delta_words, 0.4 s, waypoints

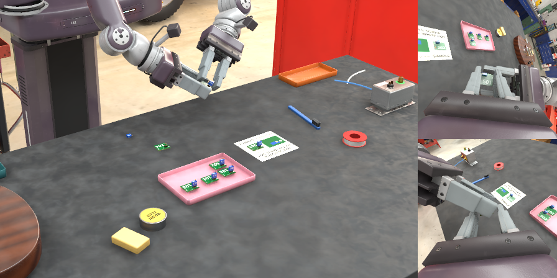R -3 611 1378, 84 53 10, 12 1 -99, 44. L 12 593 1376, -26 54 -80, -82 -56 -11, 29. Camera 1585, 1 48 88, 100 -2 0

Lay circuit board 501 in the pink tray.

R left 1 near 1 L right 14 up 20 away 2 tipaway 0 close 29
